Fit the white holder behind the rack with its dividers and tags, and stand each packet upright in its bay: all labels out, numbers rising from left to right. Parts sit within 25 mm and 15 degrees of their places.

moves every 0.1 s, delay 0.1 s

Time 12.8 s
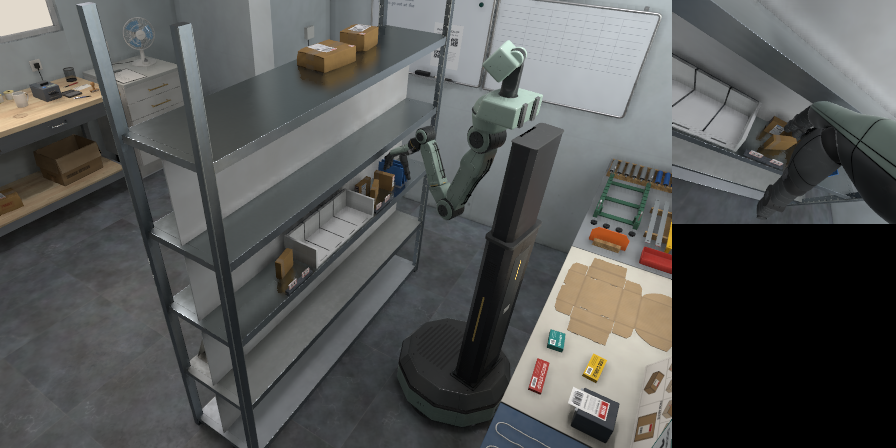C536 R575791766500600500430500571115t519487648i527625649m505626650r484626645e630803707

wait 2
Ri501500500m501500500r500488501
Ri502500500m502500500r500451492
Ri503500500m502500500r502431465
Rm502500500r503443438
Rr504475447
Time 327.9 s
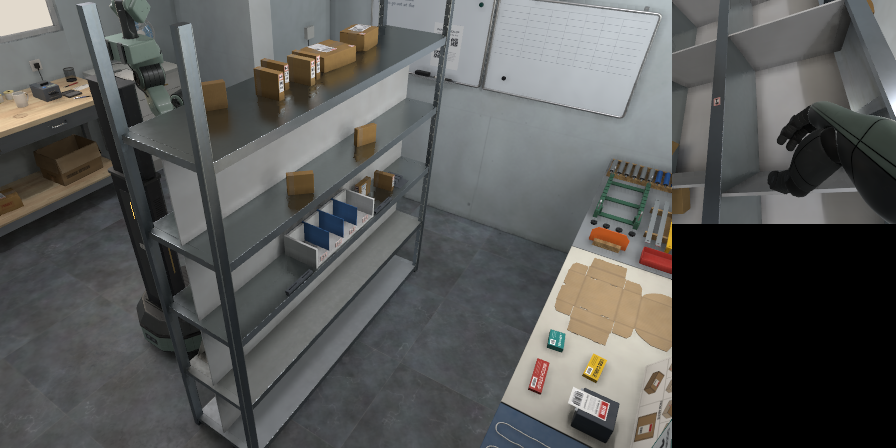C536 R388732716531574441595477522047t520523649i531589650m508589650r487549580e324773758

R496549501503521511500
R492541506502521511500
R490535509501522511500
R489530513500522511500
R487526517499522511500
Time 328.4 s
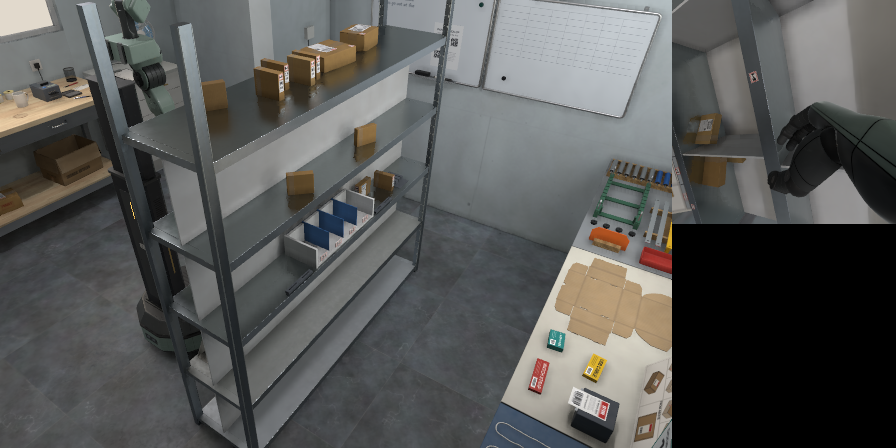C536 R382757719490580441598498480047t520523649i531589650m508589650r487549580e320782778

R486524520498522511500
R485526522497523509500
R483529524496525508500
R486537522495525506500
R492549518493524502500
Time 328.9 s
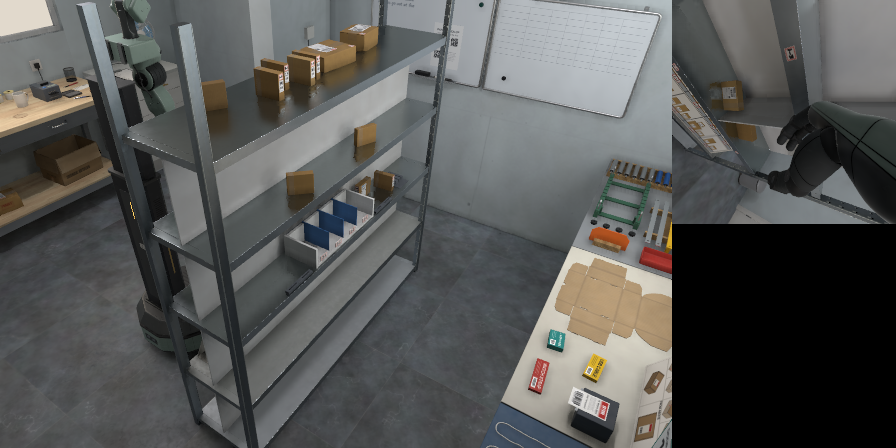C536 R371772731452573450579511440047t520523649i531589650m508589650r487549580e317785791

R499558511492521499500
R508560503491517496500
R516558495492513494500
R522554489493509492500
R527548484493507492500
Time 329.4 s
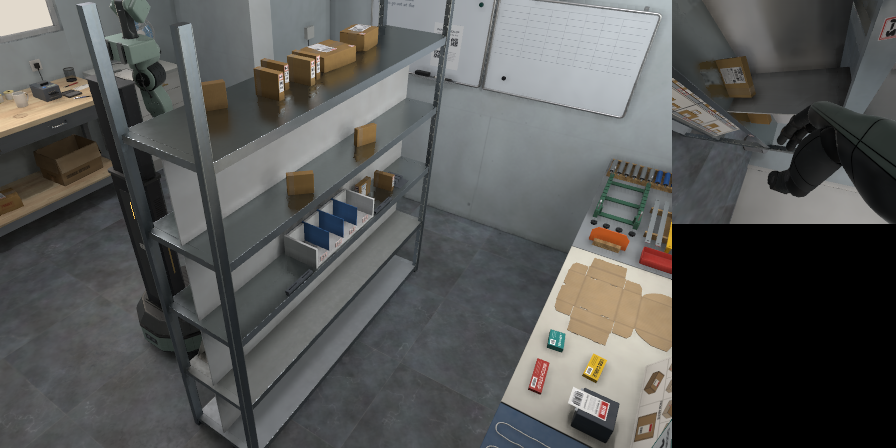C536 R374803733440568458554496416047t520523649i531589650m508589650r487549580e308787796

R531540481494505493500
R534534479496503493500
R535527478497502494500
R535522477497502495500
R535517477498501495500
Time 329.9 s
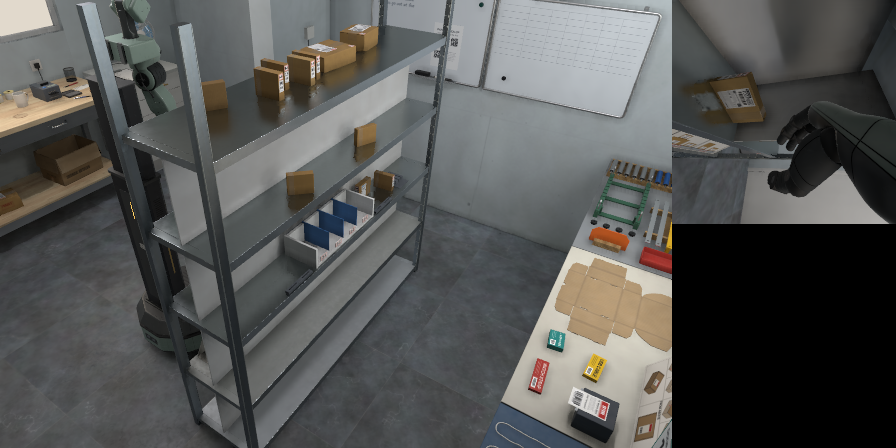C536 R391823722443570457545482412047t520523649i531589650m508589650r487549580e321784793

R534512478499500496500
R533509479499500497500
R530506480499500497500
R525503483
R519501487
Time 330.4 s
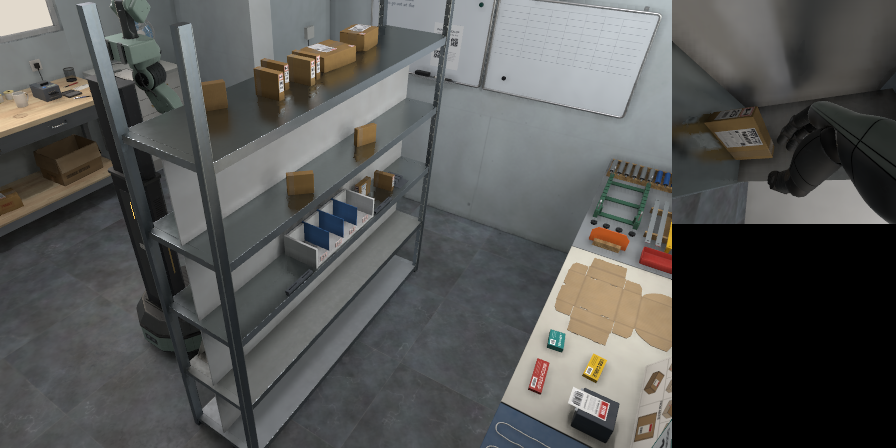C536 R408830711445571456542478412047t520523649i531589650m508589650r487549580e341773786

R510500493
hold
hold
R503505498502499498500
R507511496505499498500
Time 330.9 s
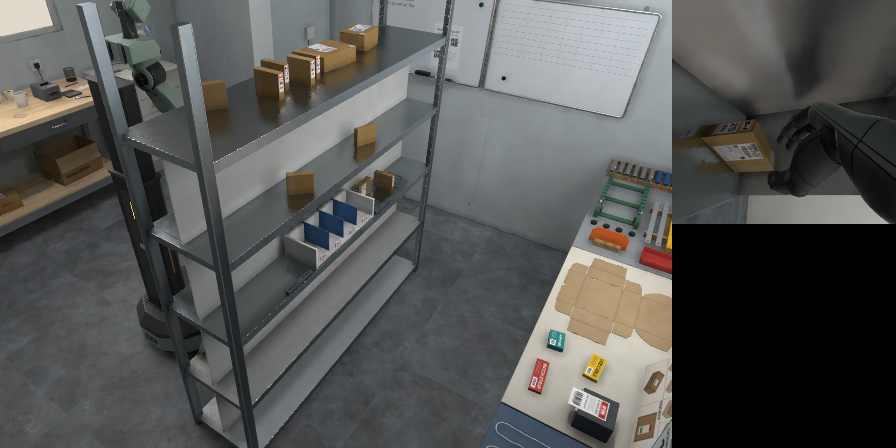C536 R412830708446572456543478412047t520523649i531589650m508589650r487549580e347769783

R508513495508499499500
R507514495510497499500
R505514496510496499500
R503514498510497500500
R501513498508497500500
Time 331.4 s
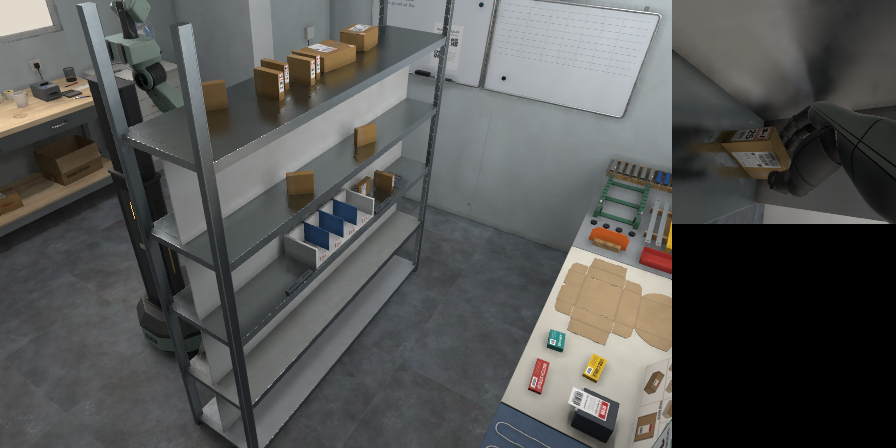C536 R415839706449579466546492412047t520523649i531589650m508589650r487549580e350765779

R500513498507498500500
R499509499
hold
hold
hold
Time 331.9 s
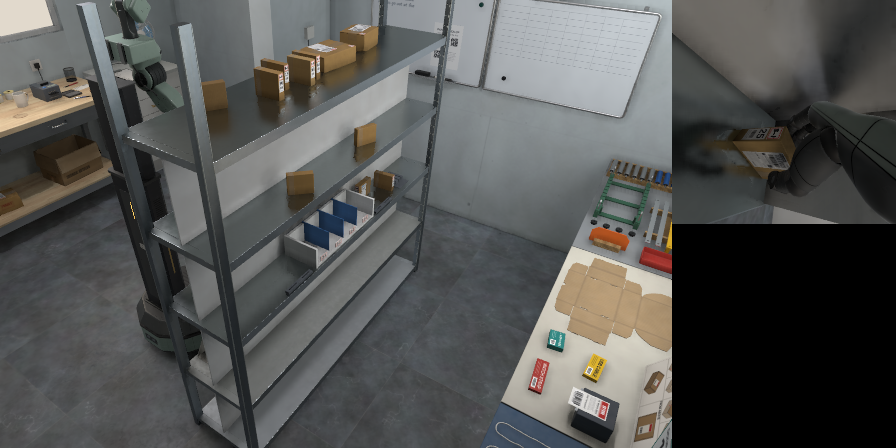C536 R416843706449581471548499412047t520523649i531589650m508589650r487549580e352763776

hold
Rt500502500i500498500m500498500
Rt500505500i500494500m500494500
Rt500508500i500491500m500491500
Rt500510500i500490500m500490500
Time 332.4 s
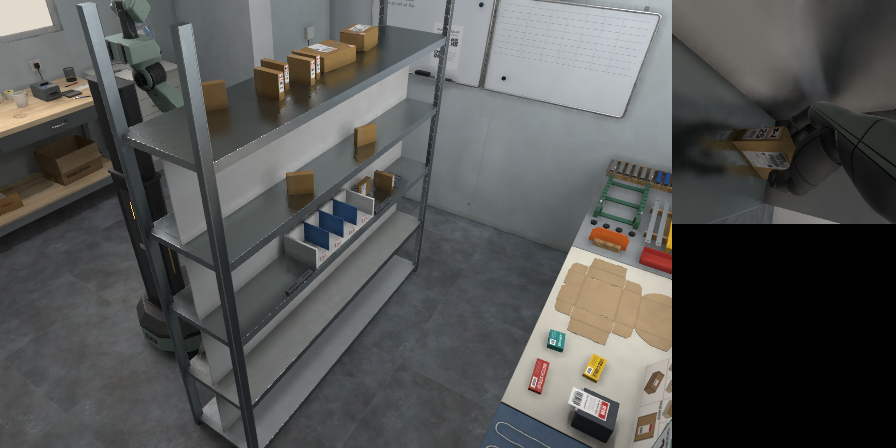C536 R416843706449581471548499412039t520526649i531585650m508585650r487549580e352764776

Rt500509500i500494500m500494500
Rt500503500i500495500m500495500
Rt500501499i499497499m500498499
Rt501508497i499494498m500495497r500500497
Rt501516496i499492498m499493497r500500496
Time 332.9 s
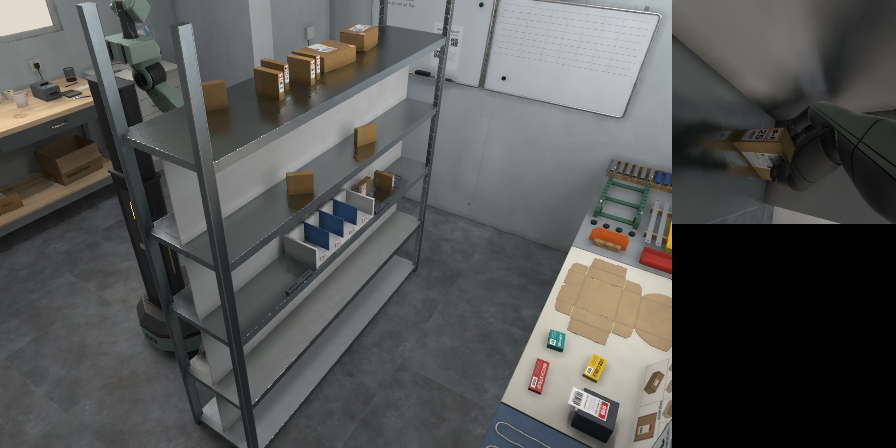C536 R416843706449581471548499412026t520532649i531577650m508577650r487549580e352764776

Rt501517496i499493498
Rt501517496i499492498m499492498r500500497
Ri499491497m500491497r500500497
R500499501r500500497
R500494504500499500500r500501497
R502490510
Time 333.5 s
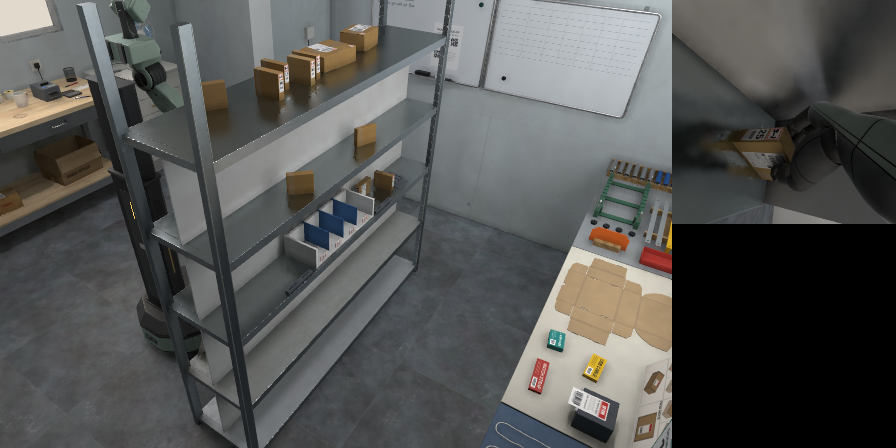C536 R415843706449581471548499412024t520534648i531576650m508577650r487549573e351764776

R504493519500498500500r500501497
R506497528500496500500
R507500533500496500500r500501497
R508499533500496501500
R508500533500496501500
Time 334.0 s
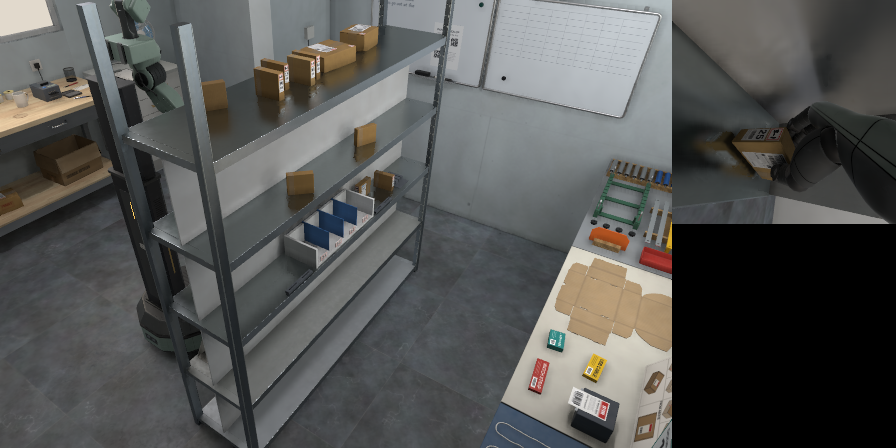C536 R418840718451581468553499415024t520533648i531576650m508577650r486550569e347769783

R507500532500496500500
R506502527500497500500
R504504520500498500500
R503506511
R501508505501500500500
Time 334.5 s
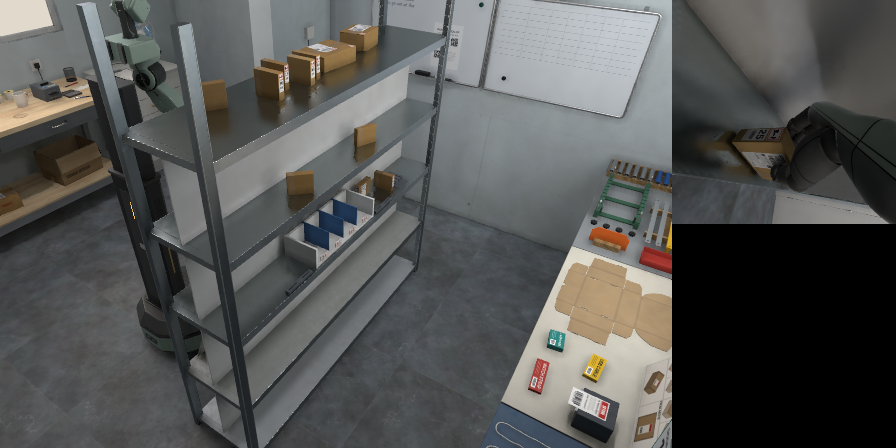C536 R422841733453581465558498419024t520533648i531576650m508577650r486551568e346771790

hold
hold
hold
hold
Rt502517496r500501500
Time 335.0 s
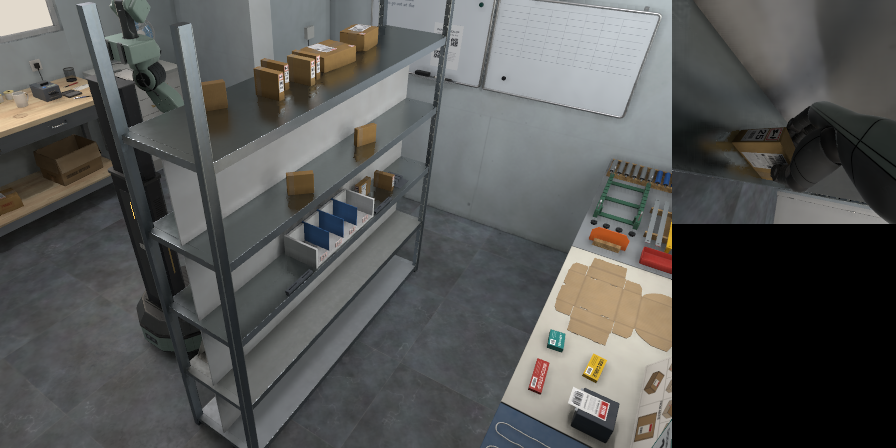C536 R422843734453581465558499419024t519533648i531576650m508577650r486551568e347770790

R500501500
hold
R499501500
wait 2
Rt501509498i499496499m500496499
Rt501500500i500499500m500499500
Rt500499500i500501500m500501500
hold
Rt500499500i500501500m500501500
Ri500501500m500501500
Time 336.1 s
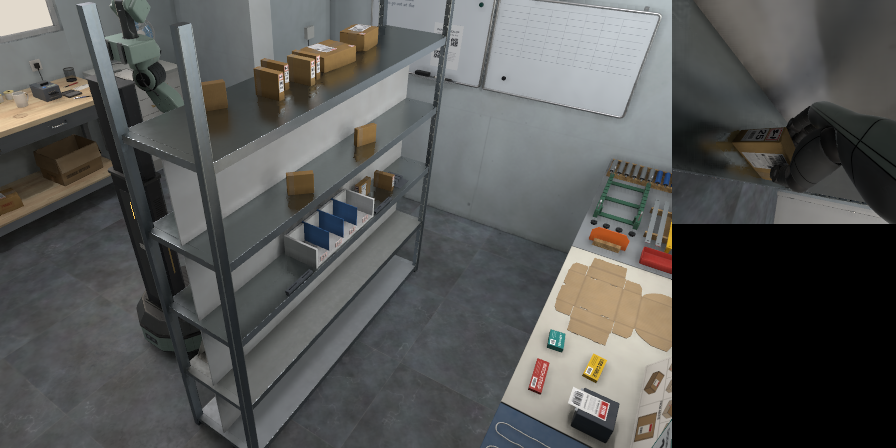C536 R422843734453581465558499419027t519532649i531578650m509578650r486552568e347770790

Rt500495500i500505500m500505500r500500501
R500500500t500492500i500509500m500509500r500498505
Rt500492500i500510500m500509500r500497508
Rt500496500r500497508
Rr500499506
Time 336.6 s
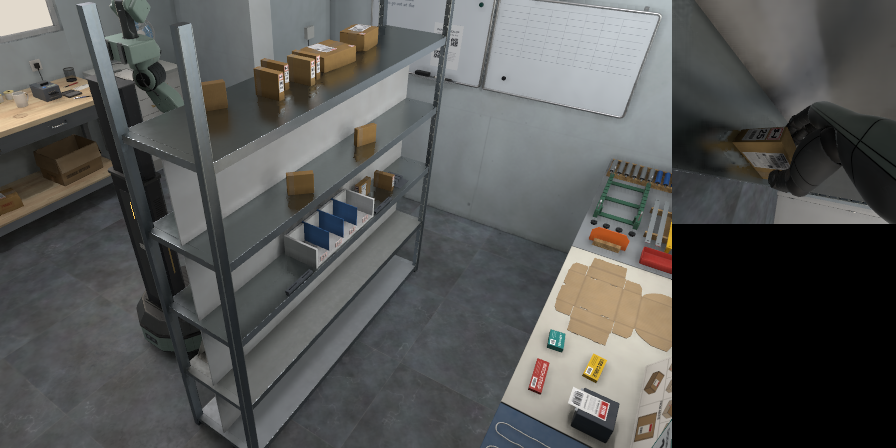C536 R422844734453581465558499419046t519523649i531588650m509588650r487549574e347770790

Ri499500500
Rr500500502
hold
R499499499501500498500
R498498499504499495500
R496498498507499492500
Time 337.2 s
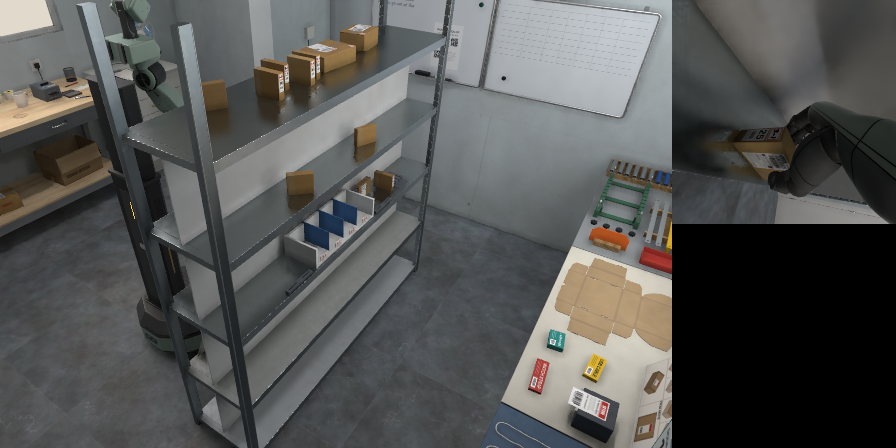C536 R422843734454582466558499419047t519523649i530589650m509589650r487548579e346771790

R495497497508500490500
R495496497508500488500
R496497497508500488500
R496498497509500489500
R496498497509499489500
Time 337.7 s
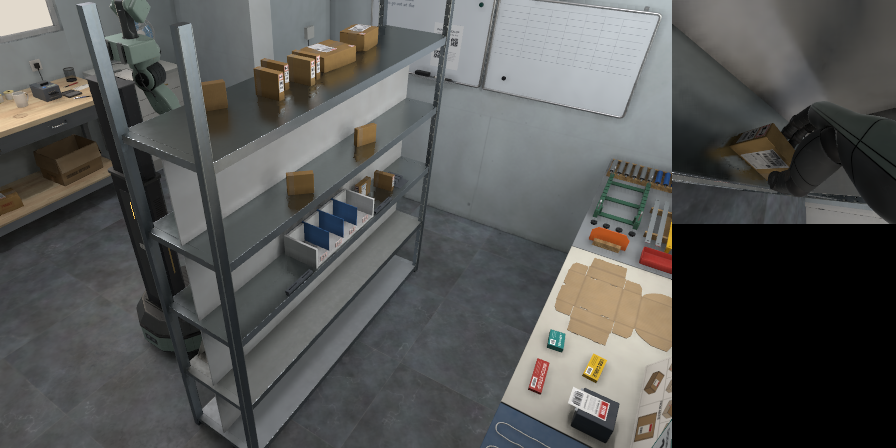C536 R421842733471593478559499419047t519523649i530589650m509589650r487548579e333778789

R495498497509500488500
R495498497509500488500
R495498497509500488500
R495499497509500488500
R495500497508499489500
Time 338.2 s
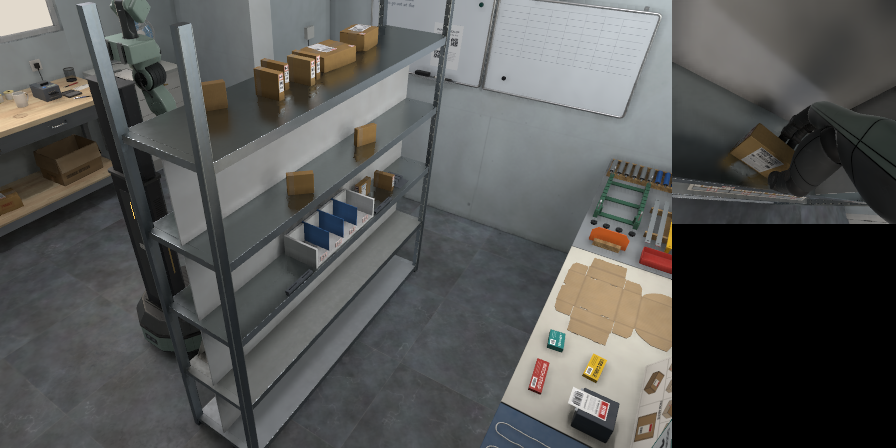C536 R419841732493600495560500420047t519523649i530589650m509589650r487548579e321783788

R495501497509499489500
R495501497509500488500
R495501497509500488500
R495501497509500488500
R496501497509500488500
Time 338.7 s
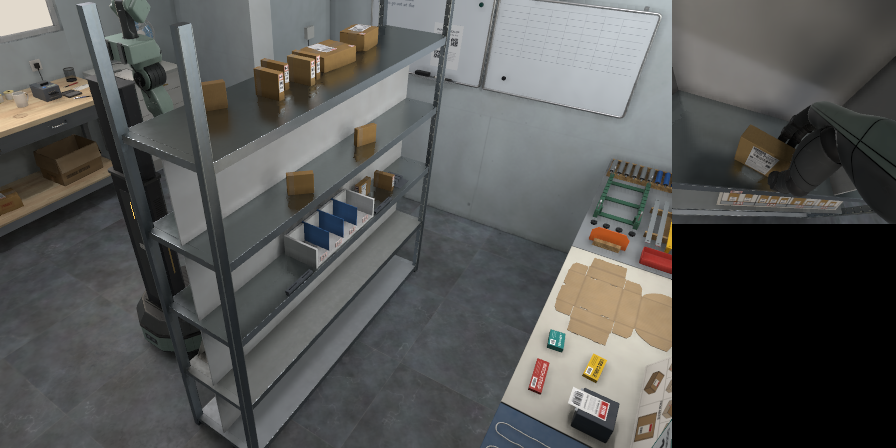C536 R418842732515598512561500420047t519523649i530589650m509589650r487548579e312786787

R496501497508500489500
R496501497507500490500
R497501498505500493500
hold
hold
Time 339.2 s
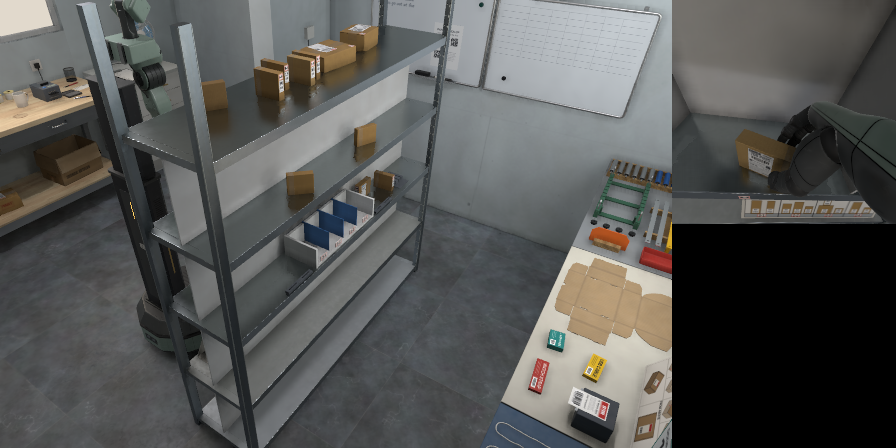C536 R417842731533591525561500421047t519523649i530589650m509589650r487548579e306787788

hold
hold
Rt500502500i500498500m500498500
Rt500505500i500495500m500494500
Rt500509500i500492500m500491500
Rt500510500i500490500m500490500
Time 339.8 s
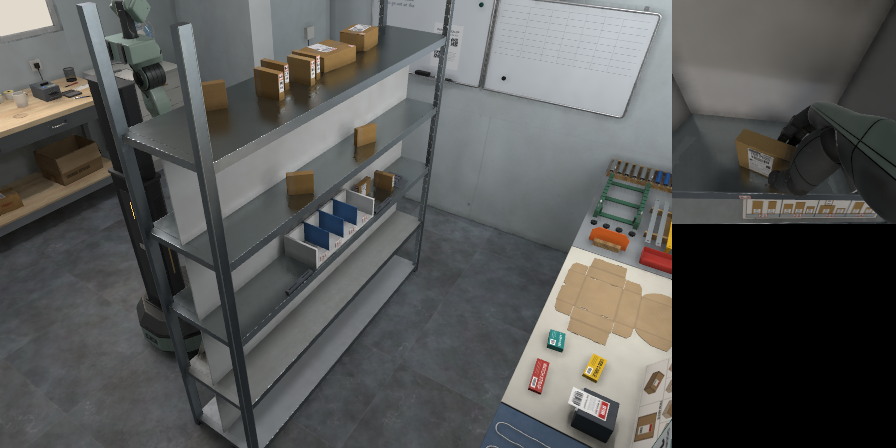C536 R416842731533591526561500421043t519525649i530587650m509587650r487548579e306787788

Rt500505500i500495500m500494500
Rt500503500i500495500m500496500
Rt500503499i500498499m499498499
Rt501510498i500496499m499495498r500501498
Rt502516496i499493498m499492497r500500496
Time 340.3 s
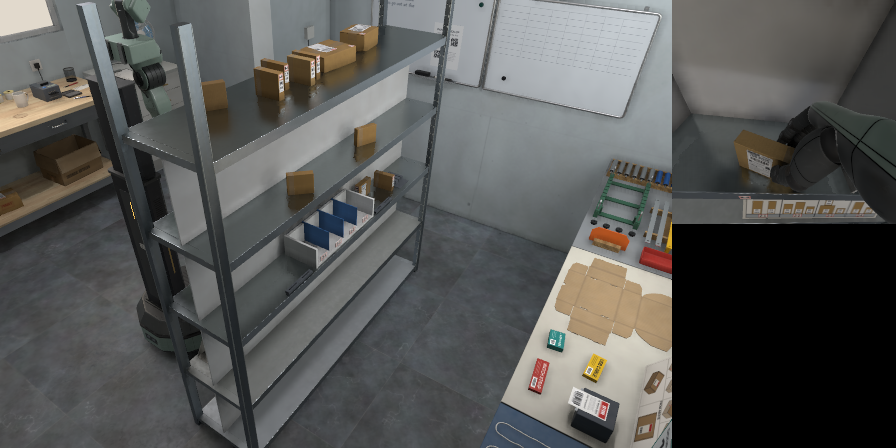C536 R416842731533591526561500421026t519532649i531578650m508578650r487548579e306787788

Rt502517495m500492497
R500499500t501517495i499491497m500490496r500500497
Rr500500497
R500497500r500500497
R500488500i499491498m499491497r500501497
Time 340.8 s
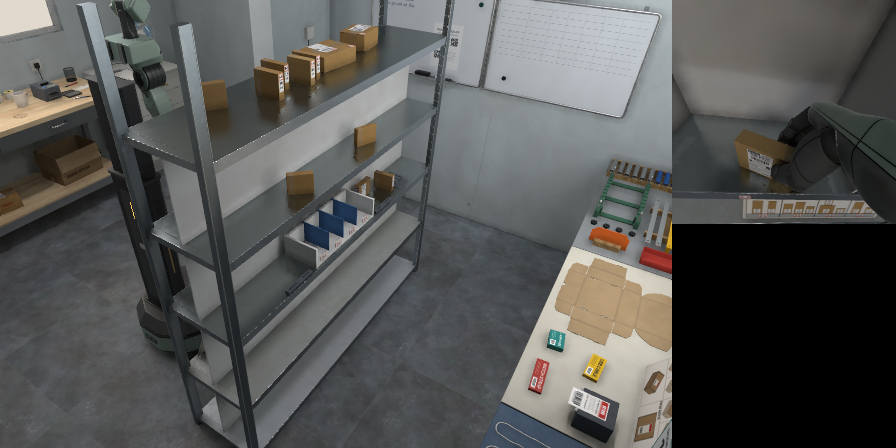C536 R416842731533591526561500421024t519534648i531577650m508577650r487549574e306787788

R500477500r500501497
R499467501
R497461502502500499500r500501497
R491455508505501495500
R483451516509503491500
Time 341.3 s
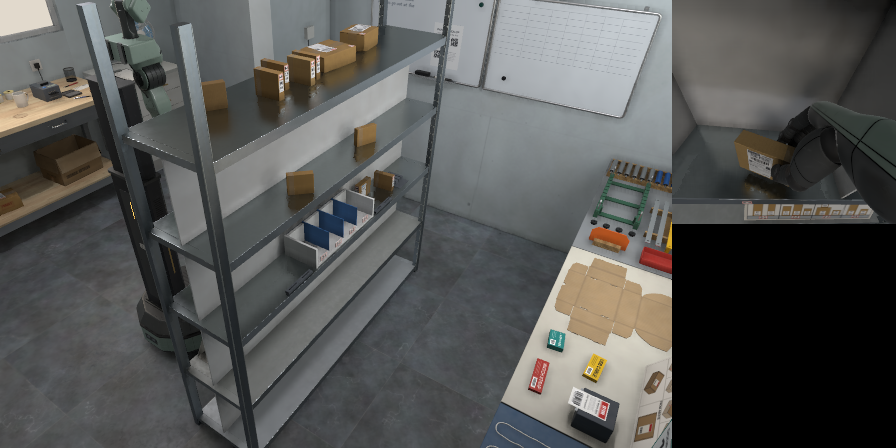C536 R416828731534590526561500420024t519534648i531577650m508577650r487550570e305787788

R477450523513503488500r500502499
R476451527515502485500
R478450528515501484500
R481449527514500484500
R485448525513499484500
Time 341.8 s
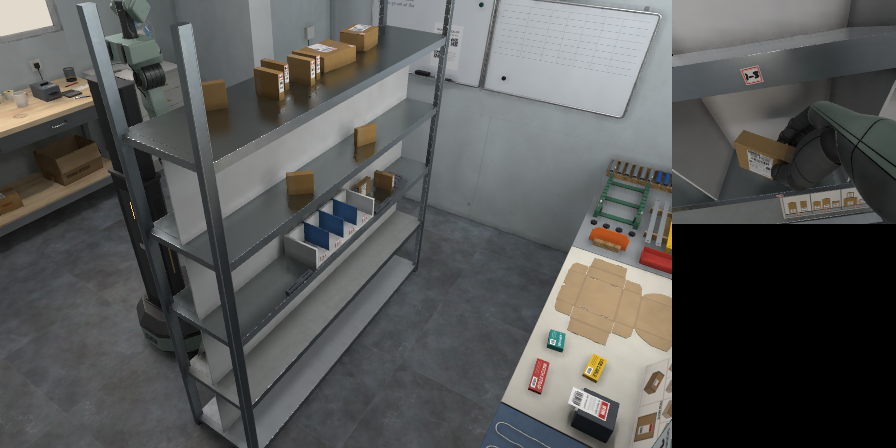C536 R406800744555572542557504418024t519534648i531577650m508577650r486552568e293789796

R488446524512498484500
R492444521511497485500
R495443519510496485500
R499442517509495485500
R502441515508493486500
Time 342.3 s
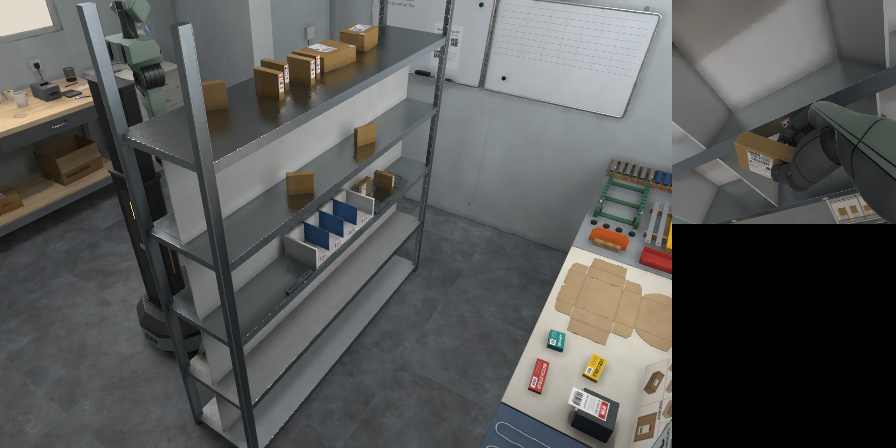C536 R401769757570544556561503421024t519534648i531577650m508577650r486552568e287790801

R505441514507491487500
R507441514506490488500
R508441514504488489500
R509441514502486491500
R509442515501485493500
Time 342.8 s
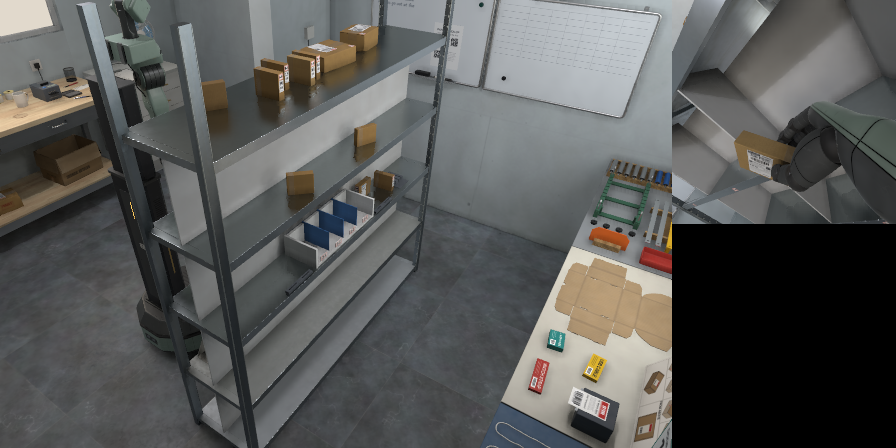C536 R403735766567521571573496432024t519534648i531577650m508577650r486552568e298788790

R508443516499485494500
R506446515498485495500
R505448514497485496500
R504450512496486498500
R502452510495487499500
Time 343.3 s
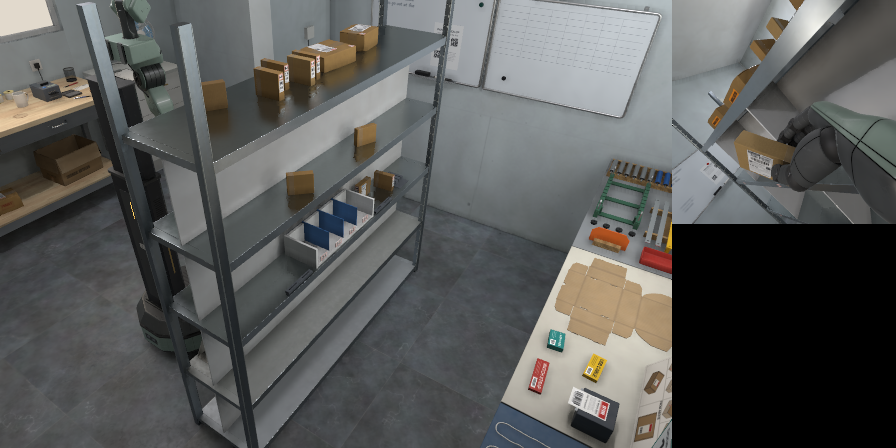C536 R406705776546517587589487456024t519534648i531577650m508577650r486552568e322778768

R501453509495488500500
R500453506495490501500
R500453503494492501500
R500453500494493501500
R502451495494496500500
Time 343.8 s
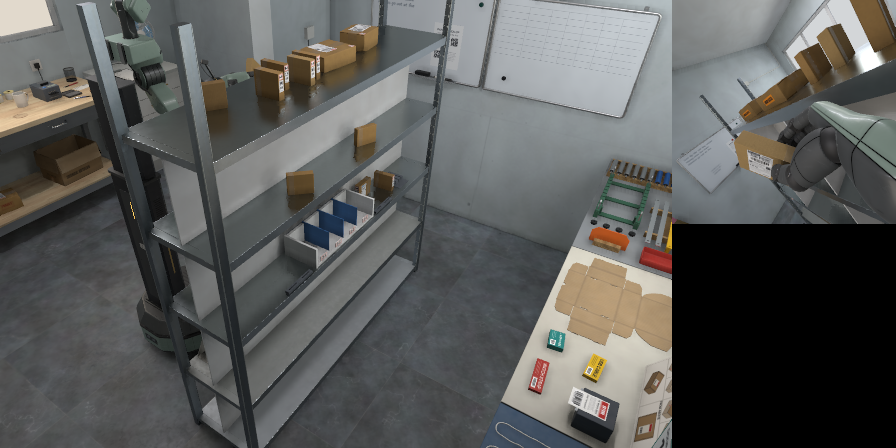C536 R406679780526527593596484477024t519534648i531577650m508577650r486552568e344755749

R505448489494501499500
R510448482494507495500
R516450475494513490500
R520455468494518486500
R522460463494521483500
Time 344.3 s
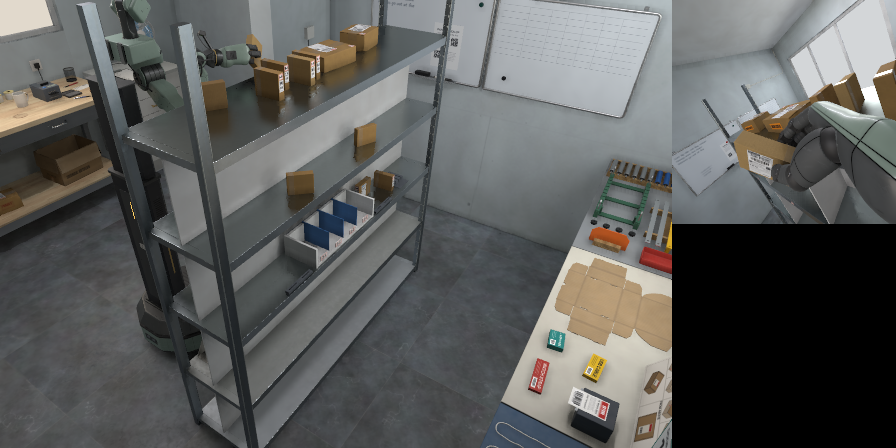C536 R411652772534536587593475474024t519534648i531577650m508577650r486552568e356728735

R523466459494523483500
R522470455494525484500
R521474452494525485500
R520477451494525487500
R520480449496525491500
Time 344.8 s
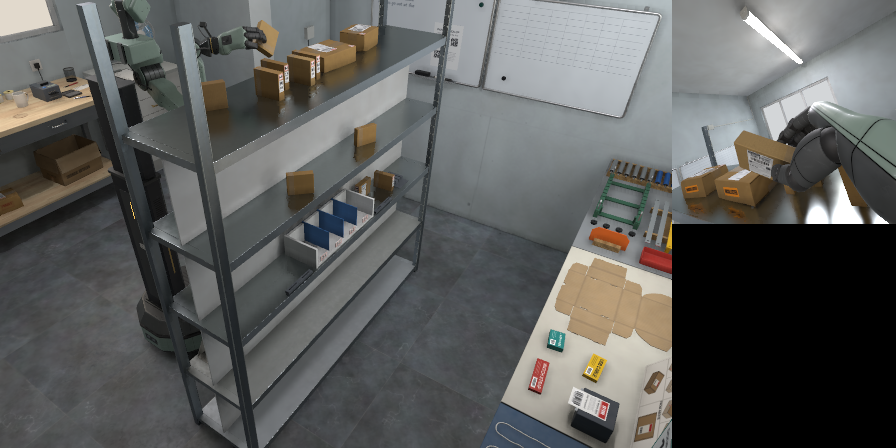C536 R425632747575530559565446446024t519534648i531577650m508577650r486552568e357720733

R521483448498524495500
R520485446501523499500
R518486445503523502500
R515487443506522505500
R511488442509521507500
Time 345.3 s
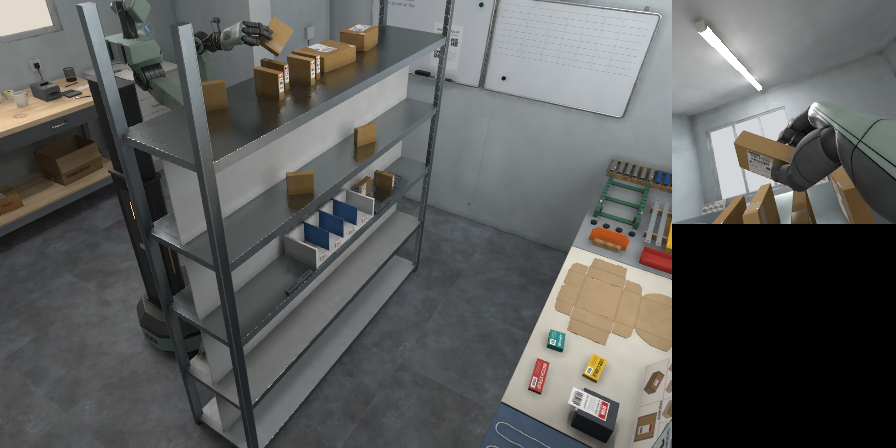C536 R437622716594527522534442426024t519534648i531577650m508577650r486552568e361712733

R507490441512522508500
R504494440514523510500
R500499444515522511500
R497504451516521512500
R495508456515520512500
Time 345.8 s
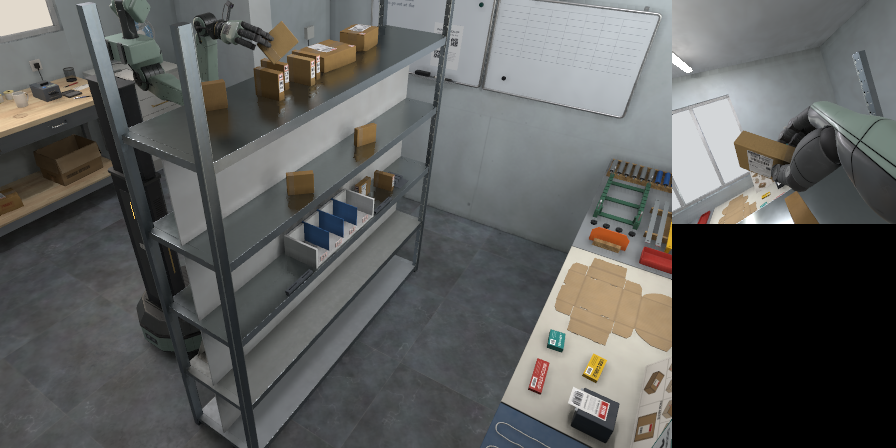C536 R440618684591542495510466407024t519534648i531577650m508577650r486552568e364690732

R492512463514519512500
R490516468513519512500t502517496i498490497m500491497
R489519473512518513500
R487521479512518514500
R484523483511518514500
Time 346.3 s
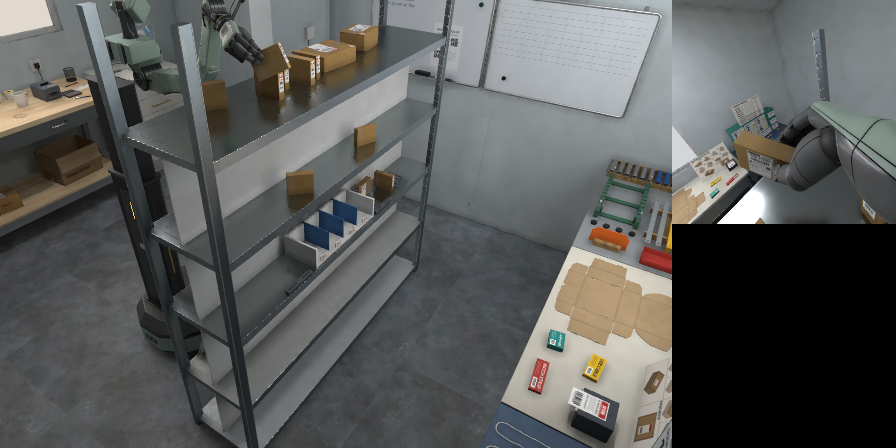C536 R435626663574564481482491402024t519534648i530577650m508577650r486552568e363669733

R482523487510517514500
R480525493510517515500
R478526499509517516500
R482523504507514514500
R490518509505510510500
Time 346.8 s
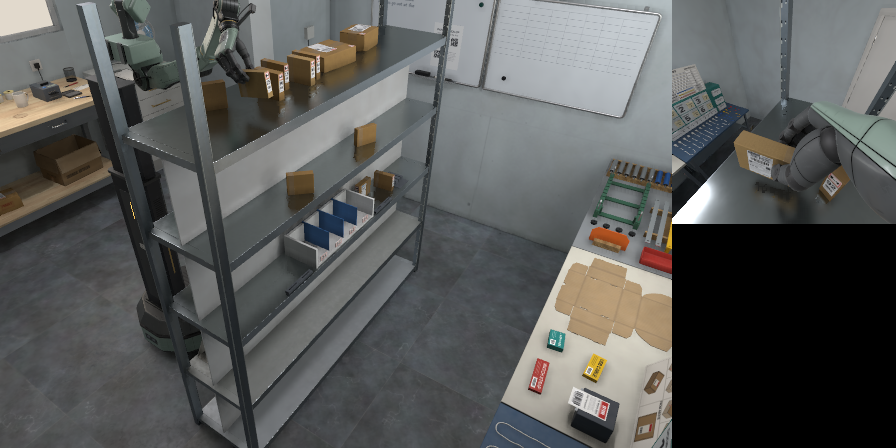C536 R424639657547585477453502412024t519534649i530576650m508577650r486552568e362653738

R496513509503506507500
hold
R499501501
hold
hold
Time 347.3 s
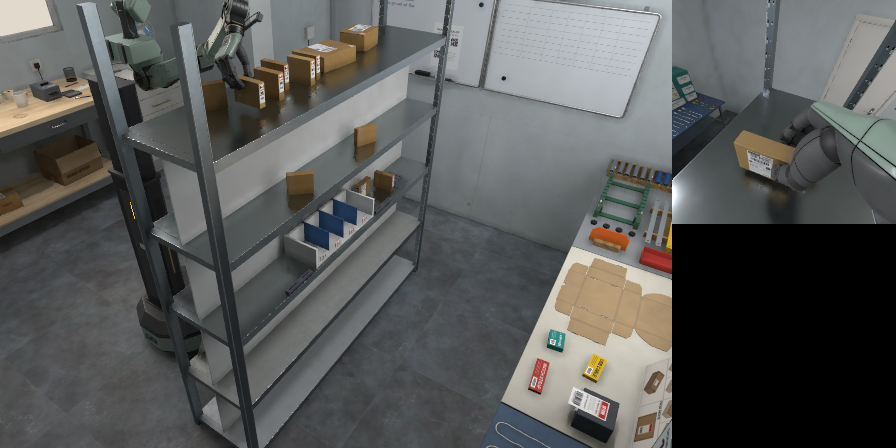C536 R421645660535591477444500417024t519534649i530576650m508577650r486552568e363651741

R503501505
R508503513500500499500
R513505520500499498500
R515506523
R512507519
